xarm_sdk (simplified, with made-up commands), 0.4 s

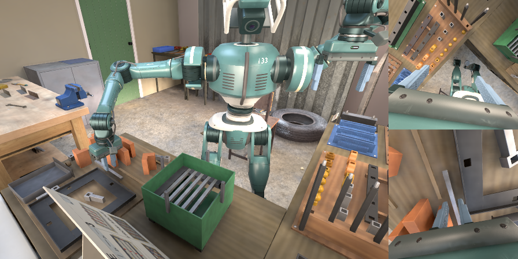R 357 -526 50, -6 -11 -99, 87 -49 0, 23. L 339 241 395, 0 0 -100, 0 -100 0, 110. Base. Camera 972 -78 574, -87 -14 -48, -14 99 -2
right.set_servo_cartesian([356.6, -525.5, 49.7, 179.9, 6.9, 60.6])
right.set_gripper_position(178)
left.set_servo_cartesian([339.4, 241.1, 395.4, 180.0, 0.0, 0.0])
left.set_gripper_position(850)
base.move(0.0, 0.0, 0.0)

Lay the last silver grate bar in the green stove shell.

right.set_servo_cartesian([356.3, -525.5, 51.0, 180.0, 8.1, 60.5])
left.set_servo_cartesian([339.6, 241.2, 395.0, 180.0, 0.0, 0.0])
base.move(-0.2, -0.2, 0.0)
